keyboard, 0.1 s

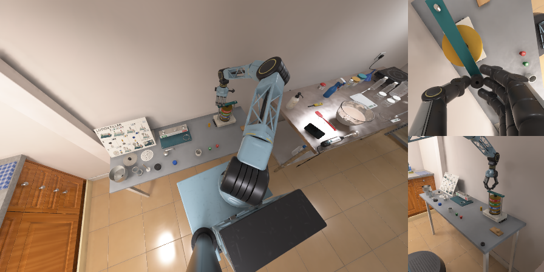R 152 909 918, -2 100 -7, -19 -7 -98, 26, tips 0 -23 175, 30 15 176, 0 26 179, -30 16 176. Camera 1202, 0 85 52, 100 0 0

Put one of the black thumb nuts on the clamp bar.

> a1 f3 w1 x15
